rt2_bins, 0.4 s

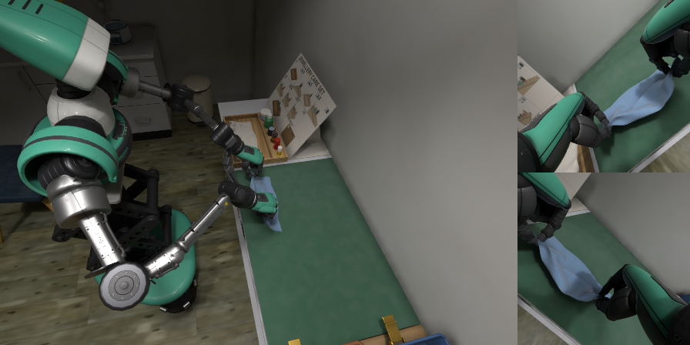R 522 -244 63, 2 0 -100, 99 14 2, 0, tips 16 37 124, 17 52 124, 7 45 63, -10 43 56, -22 42 51. L 525 -75 70, 2 -1 -100, -99 16 -2, 0, tips 15 -39 123, 17 -53 124, 6 -45 62, -10 -43 56, -22 -42 51. Base. Camera 359 -718 863, 18 62 -76, 97 -23 5

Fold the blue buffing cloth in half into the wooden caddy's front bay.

0 132 130 162 128 128 130 255 128 128 128 128 128 128 128 128 128 128 128 128 128 128 128 131 132 162 129 127 130 255 128 128 128 128 128 128 128 128 128 128 128 128 128 128 128 128 128 128
